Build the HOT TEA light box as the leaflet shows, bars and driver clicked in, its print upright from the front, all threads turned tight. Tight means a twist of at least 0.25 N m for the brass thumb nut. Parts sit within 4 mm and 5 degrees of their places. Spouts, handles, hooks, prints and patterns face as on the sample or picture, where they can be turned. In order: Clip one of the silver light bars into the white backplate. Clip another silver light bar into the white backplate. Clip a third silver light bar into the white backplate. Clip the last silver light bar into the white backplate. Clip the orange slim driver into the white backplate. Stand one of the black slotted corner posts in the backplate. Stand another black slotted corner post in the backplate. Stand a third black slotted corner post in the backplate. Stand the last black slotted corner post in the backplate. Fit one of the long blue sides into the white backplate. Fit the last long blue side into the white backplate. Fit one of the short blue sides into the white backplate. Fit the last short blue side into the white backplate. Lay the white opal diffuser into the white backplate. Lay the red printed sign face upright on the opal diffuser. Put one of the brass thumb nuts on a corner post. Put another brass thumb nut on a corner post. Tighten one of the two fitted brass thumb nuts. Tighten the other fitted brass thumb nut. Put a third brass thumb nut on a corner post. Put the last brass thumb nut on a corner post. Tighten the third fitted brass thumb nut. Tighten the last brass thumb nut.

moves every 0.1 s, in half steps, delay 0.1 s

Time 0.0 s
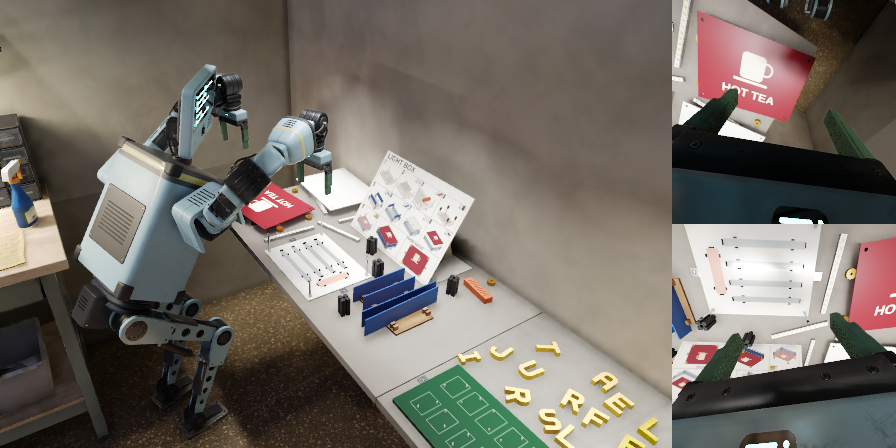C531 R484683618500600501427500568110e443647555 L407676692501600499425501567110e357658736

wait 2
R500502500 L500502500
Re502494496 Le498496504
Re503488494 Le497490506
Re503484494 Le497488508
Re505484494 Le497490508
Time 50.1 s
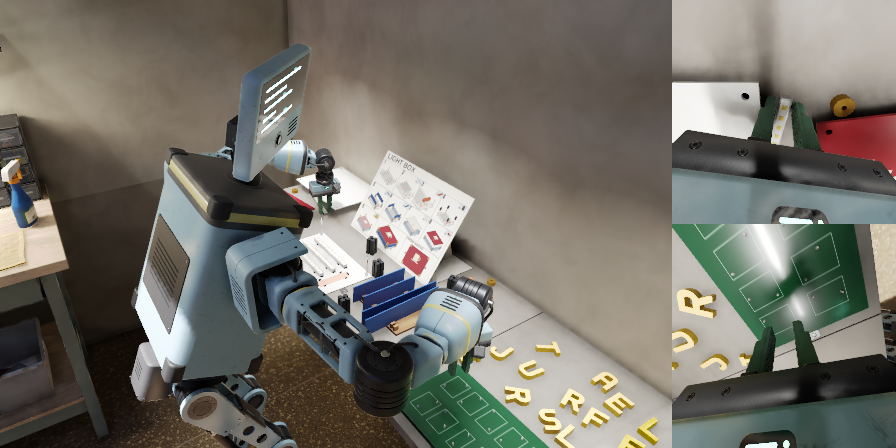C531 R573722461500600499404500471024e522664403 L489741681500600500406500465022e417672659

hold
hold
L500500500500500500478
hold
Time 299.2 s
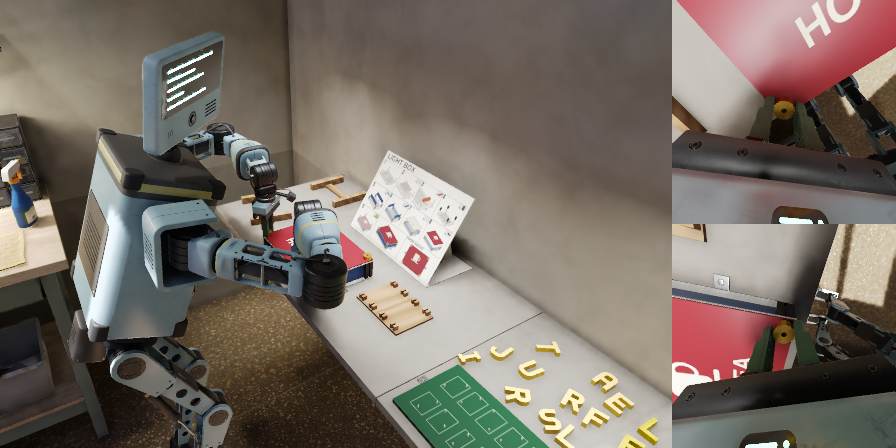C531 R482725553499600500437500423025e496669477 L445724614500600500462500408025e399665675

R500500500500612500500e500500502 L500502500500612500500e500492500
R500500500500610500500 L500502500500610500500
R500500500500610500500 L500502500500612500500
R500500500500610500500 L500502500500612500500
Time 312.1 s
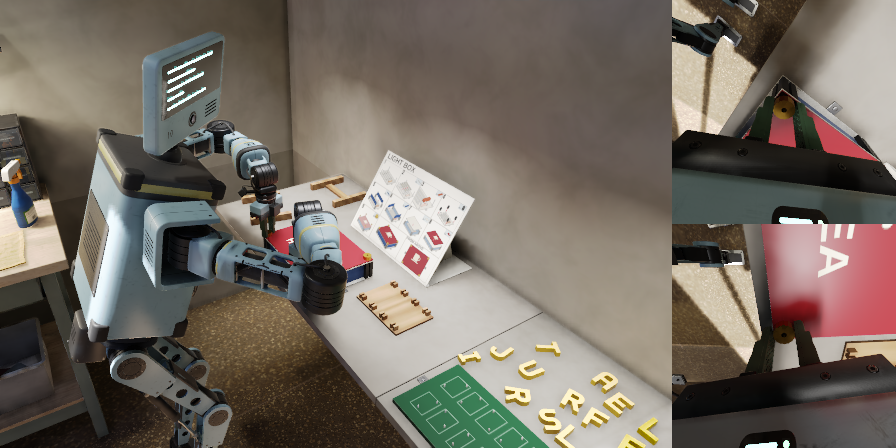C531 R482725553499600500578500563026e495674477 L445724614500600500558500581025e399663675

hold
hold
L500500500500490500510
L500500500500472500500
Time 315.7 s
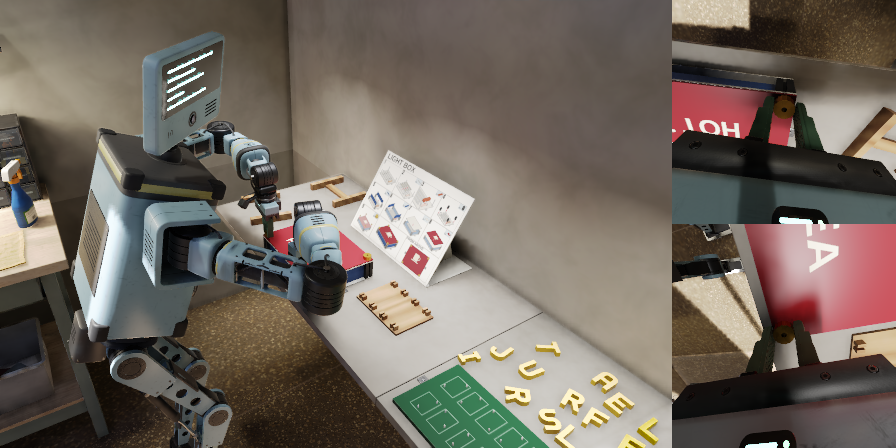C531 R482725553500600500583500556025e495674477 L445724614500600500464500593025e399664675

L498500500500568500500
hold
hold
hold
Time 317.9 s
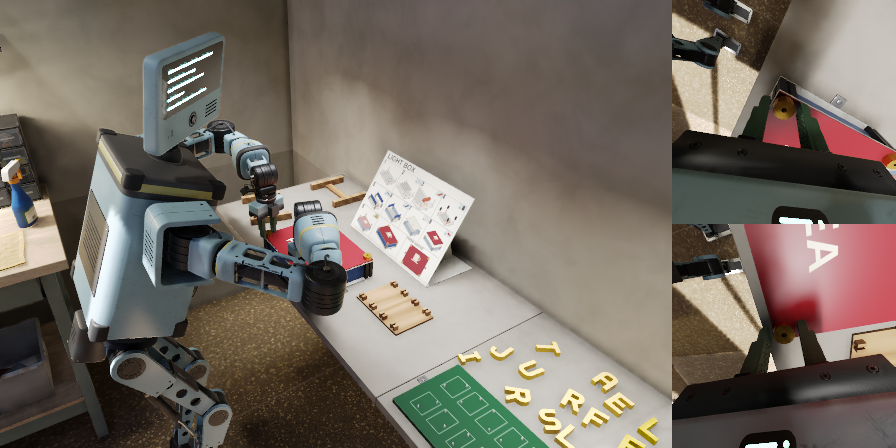C531 R482725553500600500583500556034e495674477 L445724614500600500565500576035e400663675

R501478492500496500500e499482492 L494478503500496500500
R500458478500490500500 L479460510500490500500
R500442462500482500500 L464444518500482500500
R499434441500474500500 L445434526498474500500
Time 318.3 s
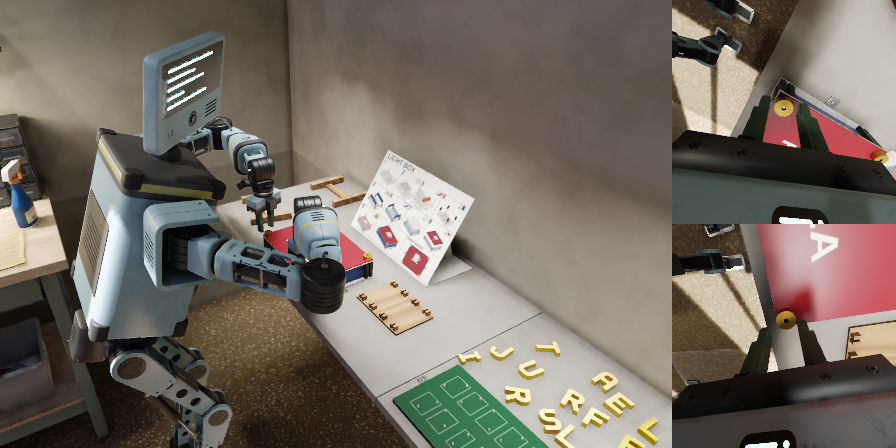C531 R482719550500600500580500560034e495671474 L442718615500600500561500579035e398660676

R500432428500468500526 L434430531498468500525e434456535
R500436426500468500500 L432434531500468500500
R499446436500472500500 L441444525500470502500
R501462454498480500500 L458462519500478502500
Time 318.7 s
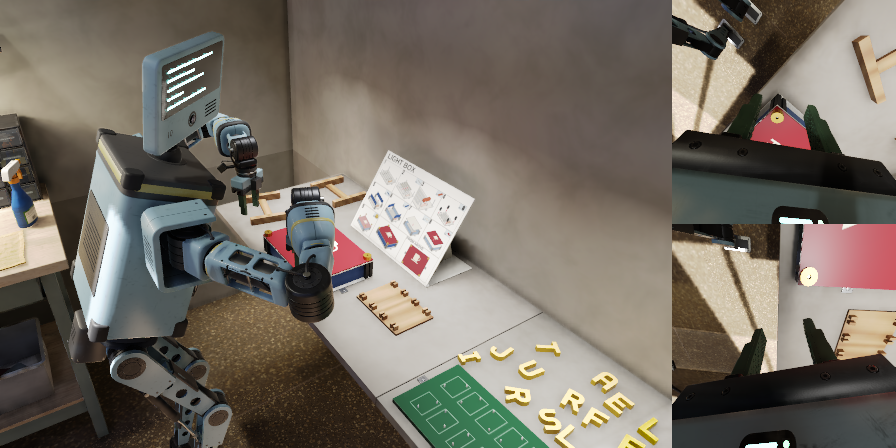C531 R482705535500600501565499576055e489664460 L428704621501600500542500591060e385652683

R501476472498488502500 L474476513500488502500
R502490486498494502500 L489490507500494502500
hold
R500500500500500500500
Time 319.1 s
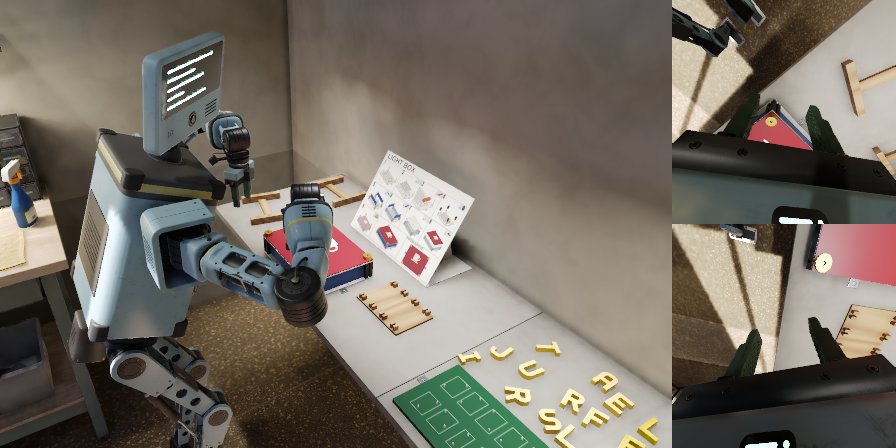C531 R482700530499600500558500581060e485662454 L423699624500600499534501594060e378649685

hold
hold
hold
hold
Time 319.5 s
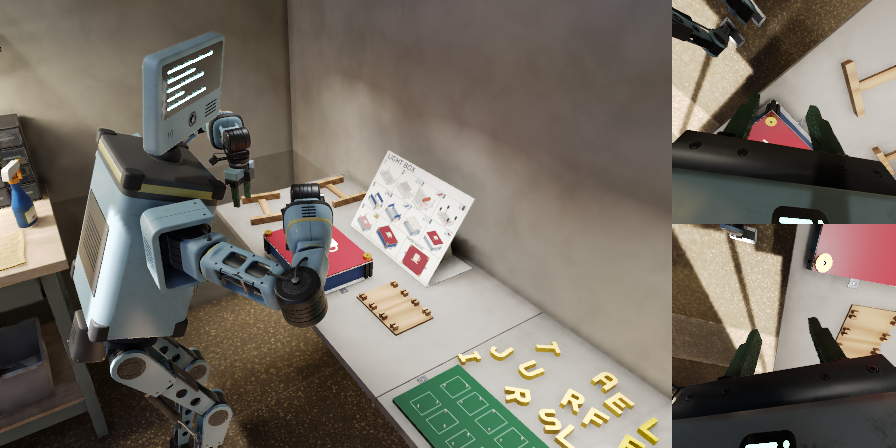C531 R482700530499600500558500581060e485662454 L423699624500600499534501594060e378649685

hold
hold
hold
hold
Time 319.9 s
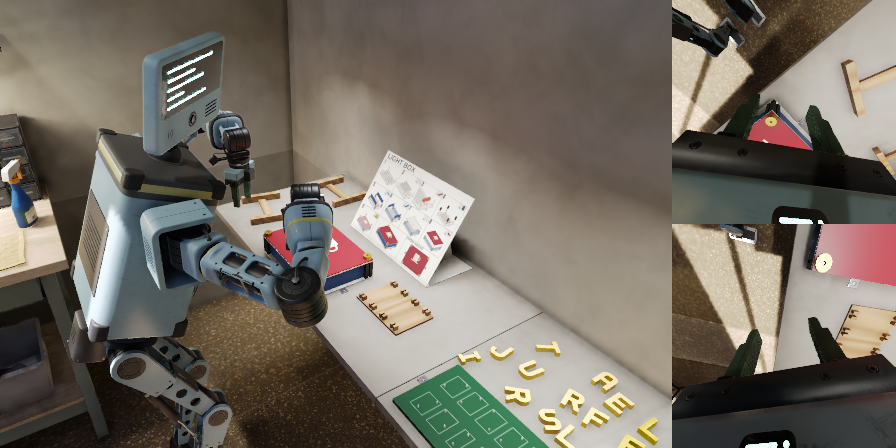C531 R482700530499600500558500581060e485662454 L423699624500600500534500594060e378649685

done
